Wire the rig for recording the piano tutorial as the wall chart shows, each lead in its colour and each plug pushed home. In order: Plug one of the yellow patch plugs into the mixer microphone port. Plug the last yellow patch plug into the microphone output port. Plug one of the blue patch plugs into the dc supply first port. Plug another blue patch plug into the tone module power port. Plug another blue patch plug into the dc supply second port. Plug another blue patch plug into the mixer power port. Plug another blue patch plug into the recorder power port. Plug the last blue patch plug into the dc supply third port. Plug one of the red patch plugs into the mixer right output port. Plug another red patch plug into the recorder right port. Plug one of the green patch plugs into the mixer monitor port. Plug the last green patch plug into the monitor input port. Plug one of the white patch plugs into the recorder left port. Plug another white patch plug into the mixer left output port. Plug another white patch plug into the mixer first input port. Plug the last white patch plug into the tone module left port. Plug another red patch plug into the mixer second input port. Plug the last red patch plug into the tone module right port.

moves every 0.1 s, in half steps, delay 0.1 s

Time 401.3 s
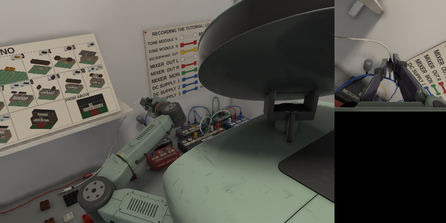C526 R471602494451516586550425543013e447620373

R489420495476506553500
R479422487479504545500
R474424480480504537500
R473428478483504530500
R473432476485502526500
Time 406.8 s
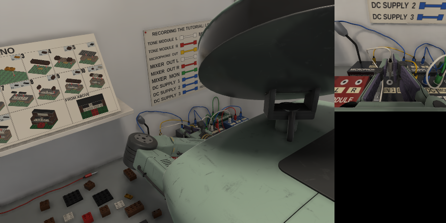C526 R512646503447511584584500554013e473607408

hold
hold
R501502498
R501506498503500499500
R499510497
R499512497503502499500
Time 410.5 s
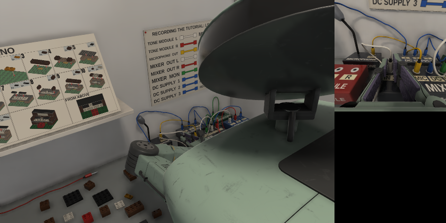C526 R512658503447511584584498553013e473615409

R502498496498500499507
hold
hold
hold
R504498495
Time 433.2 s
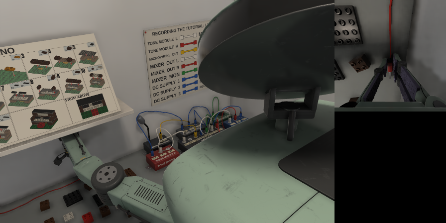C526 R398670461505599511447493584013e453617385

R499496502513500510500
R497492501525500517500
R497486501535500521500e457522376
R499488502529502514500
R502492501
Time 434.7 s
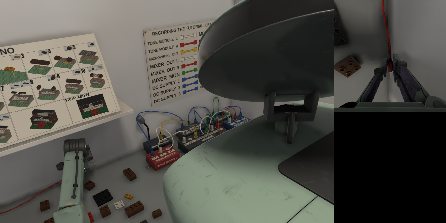C526 R399659463473575561460434564013e442631343

R571468521526502515500e507528468
R589466525521502513500e506520481
R598454524519500512500e504512491
R596440519518500510500
R595426516519500510500
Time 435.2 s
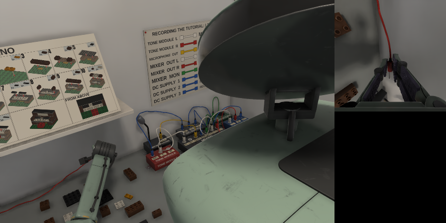C526 R420649468465556575470417548013e443637335

R597418517519502512500
R599418522519500512500
R601420527519500512500
R601432538515502515500e496480561
R602440545511504520500e500470578
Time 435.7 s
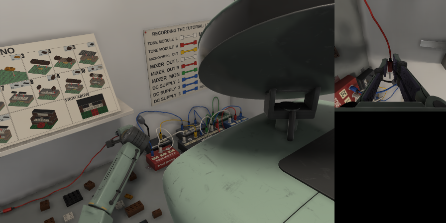C526 R446628474460538583480408533013e443637341

R602448552504504528500e501454590
R600452557499506534500e510438600
R580452553491506542500e513422588
R559444545486508548500e515408567
R534438532480510557500
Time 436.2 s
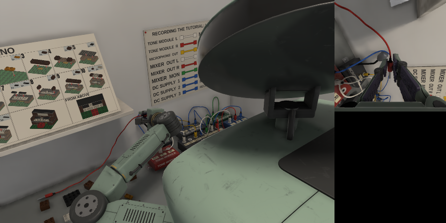C526 R470614487454526585510407534013e444623364

R514428523477512564500
R502424516475512565500
R493426510476510562500
R487424505478508558500
R479424498478508552500e516430472
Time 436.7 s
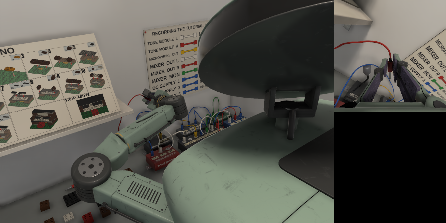C526 R472595492450516585560436548013e448597369

R474426489480506542500e505466472
R468426482482504538500e495496476
R467428480485504535500e491510481
R470432479487504531500e494500478
R479438474489502526500e500486474
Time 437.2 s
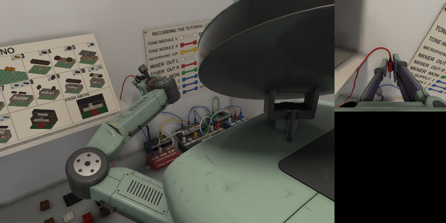C526 R465576489449512585580471552013e449588362

R487442469489500521500e500490480
R496450464491500516500e499494482
R504454460493500512500e499488476
R508454456493500510500e499494482
R508454456493500510500e498500488
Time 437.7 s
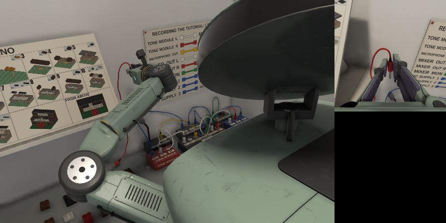C526 R463562479448511585584489553013e449586356

R509456458493500510500e501492483
R512458457495500511500
R521462455496500509500e502492490
R531468452496500505500e499502502
R544474447e503492499
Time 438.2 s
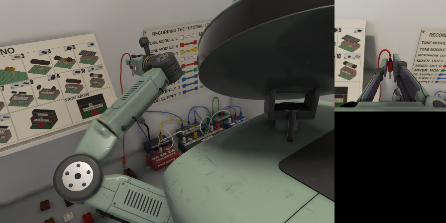C526 R467550467448510584585499553013e449584352

R556478445499498502500
R566482445
R573490455501500498500e510490528
R581498473502500494500e513490551
R590508492503500493500
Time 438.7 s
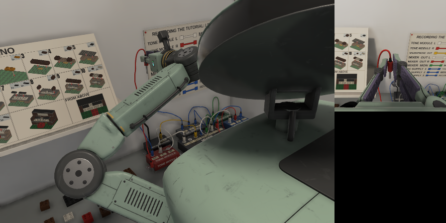C526 R483546454448510585585499553013e451580353

R604516507505498493500
R608522517506498492500
R608524522504500491500
R610526522505500489500
R598530526504500491500e556484589
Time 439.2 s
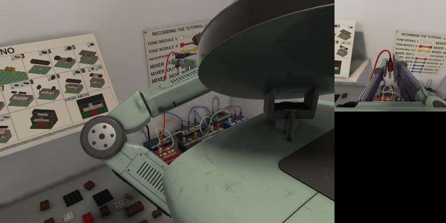C526 R510551457447511584584491554013e461570369

R584540531505502493500e550502588
R556560543
R531576550500502500500
R508590558497502503500e504542547
R493600562496500505500e493564552
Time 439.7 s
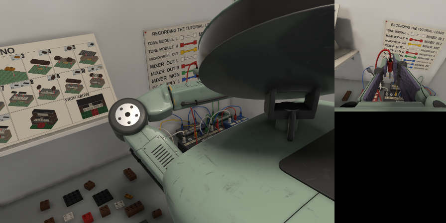C526 R526566467448510585584487553013e472569387

R488602564496500505500
R488604564496502505500
R491602563496502505500
R489602563498502506500
R488604564498500506500
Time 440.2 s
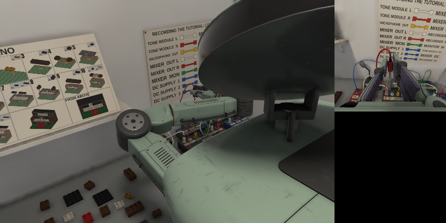C526 R524593484447511584584492553013e472582398

R486602564496500505500
R488602564496502505500
R489602563497502503500
R489602556497502503500
R491600548497502503500e515544526
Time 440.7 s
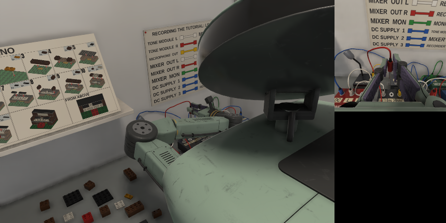C526 R521620501447511584585498553013e474595407

R493596536497500503500
R496586520
R499574508
R499558502
R501536498
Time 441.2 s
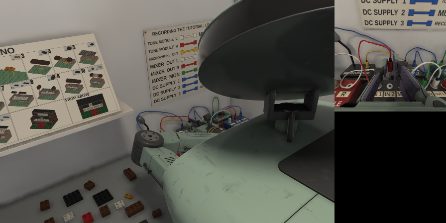C526 R520643507447511584585500553013e478607412

R501520498
R500508500
hold
hold
hold
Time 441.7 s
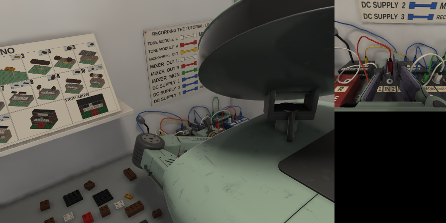C526 R520647507447511584585500553013e478611413

hold
hold
hold
hold
hold
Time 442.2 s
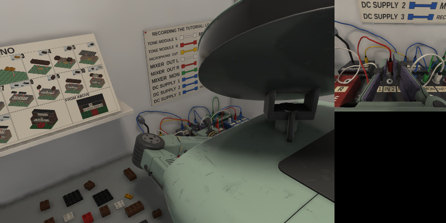C526 R520647507447511584585500553013e478611413

hold
R500502500
R498508499502500501500
R498512499
R497512501504500500500
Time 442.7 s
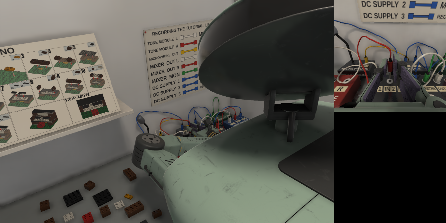C526 R520648507447511584585500553013e478611413

R499510502
R500512500
R500510500
R498510499
R500510500
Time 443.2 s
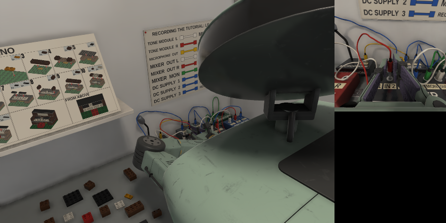C526 R520650507447509584585499553013e478613414

R500510500
R500510500
R500512500
R500512500
R498512499
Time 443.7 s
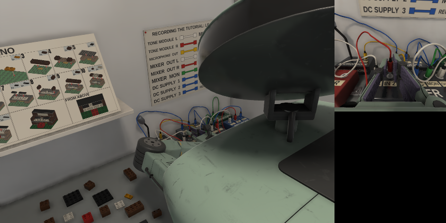C526 R520653507447509584585499553013e478615414

R498514499
R498518499
R499516502
R499514502
R497518501
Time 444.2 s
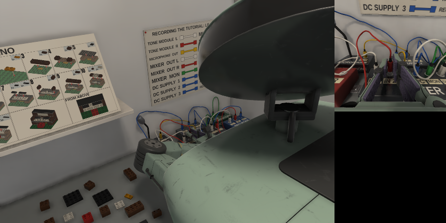C526 R520655507447508584585498553013e479616414

R497522501496500498500
R497524501494500498500
R497526501493500497500
R497524501
R498520499494500498500
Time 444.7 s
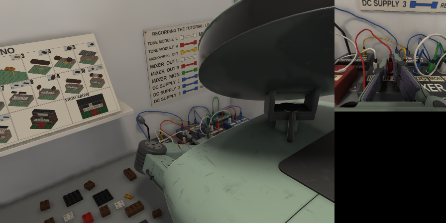C526 R520657507447510584585498553013e479618414

R498520499494500498500
R497524501493500497500
R497526501
R499504502500500500500
R500504500496500498500
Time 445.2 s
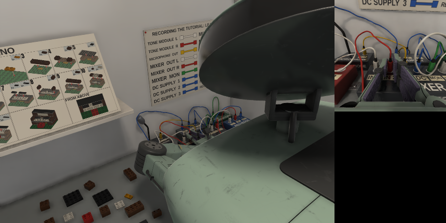C526 R520658507447510584585498553013e479618414

hold
hold
hold
hold
R498502499496500498500
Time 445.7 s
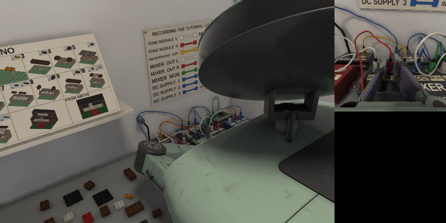C526 R520658508447511584585498553013e479618414

R499500497496500498510
R499500497496498498507
R500498500
hold
R500500500
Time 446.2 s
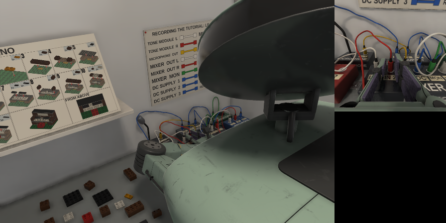C526 R520657507447513584584499554020e478618414

R502498494
R508492486
R516482477
R521468465
R527446457
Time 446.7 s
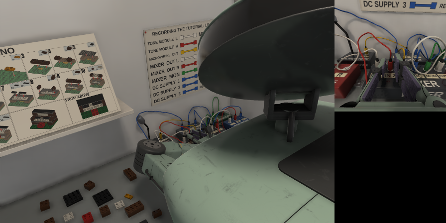C526 R522655504447513584584499554020e478617414

R528428453
R528418455495502502500
R520416457489502506500
R505428457474502511500
R494442456459506515500e481432468
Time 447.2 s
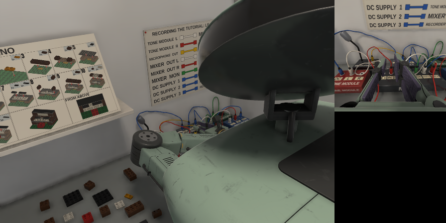C526 R528636492448517584585504552020e477607412

R481464457446508521500
R472482458435510525500
R468500458428510526500
R466510457429512524500
R470520459433514515500
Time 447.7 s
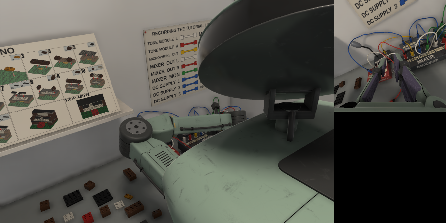C526 R522630480448549570584546531020e472591402

R471526462434518507500
R476534464436522493500
R479538467437524480500
R480542470436524471500
R484544471438524467500
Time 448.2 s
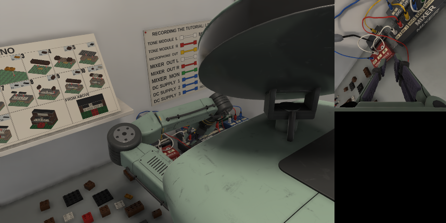C526 R515638471462583540587547484020e465591395

R486544472442524467500e483542495
R489542476446524469500e493518497
R490546478451520473500e498516504
R491552481458518476500e503530514
R493556486470512483500
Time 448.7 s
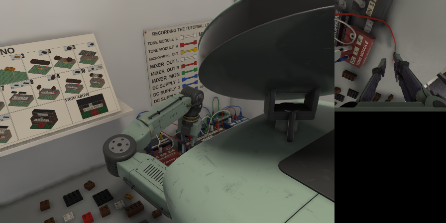C526 R512650464492600498587506452020e461600394

R495552491482506490500
R500540496
R500528500
R500512500
hold
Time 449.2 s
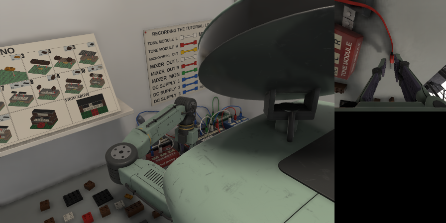C526 R511660462498599487585495448020e461608396

R500500500
hold
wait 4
R503510499500502500500
R508524497502504501500
R510538496502504501500e495514496
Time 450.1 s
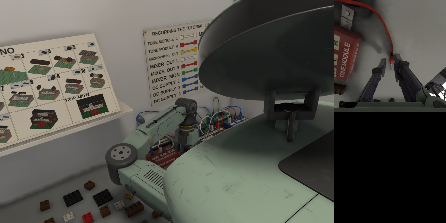C526 R512662462498599488585495447020e461609396

R508544497503504499500e496518498
R503534497e495514496
R503518499500500500487
R500508500
hold
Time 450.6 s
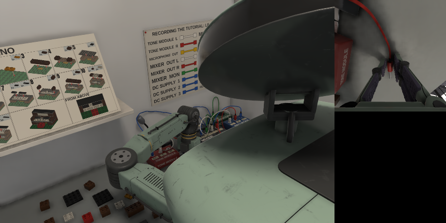C526 R513670461498599489584496446019e460612396

hold
hold
hold
hold
hold
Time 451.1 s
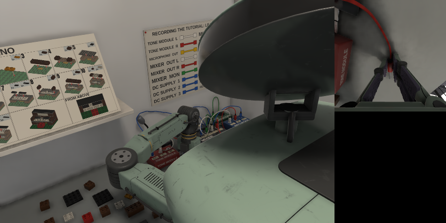C526 R513670462498599489584496446013e460613396

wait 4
R500500500
R500496500
R500486500
R500468500
R500450500502500501500
R499428502504498502500e503462497
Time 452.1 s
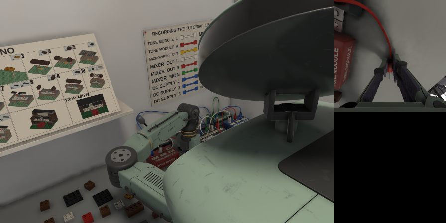C526 R513665462498599489584496446013e460611396

R498414504507494503500e503452493
R495414507517488505500e497448481
R493428512527480507500
R489446517541470511500
R484458522551462513500
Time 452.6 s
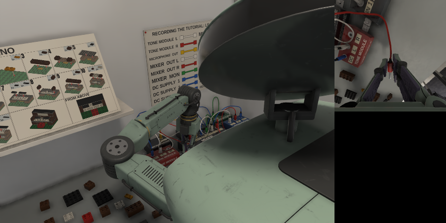C526 R512645464493600505590508456013e460600392

R484466522555460514500
R484468523555460514500e488466462
R484468523555460514500
R481466525559460514500
R478466527562460513500
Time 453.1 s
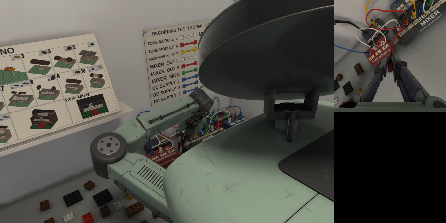C526 R508636470471584545595531501013e457592383

R475468533563462511500
R473472539560470508500
R469478543561476504500
R459488552566484502500
R457500556569492501500
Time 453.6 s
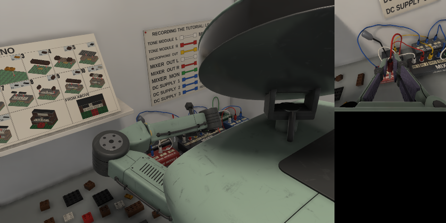C526 R500629480450548572586523545013e458590383

R462520549561496500500
R471538538550498499500
R484556523532500501500
R491566511519500501500
R496560505509500499500
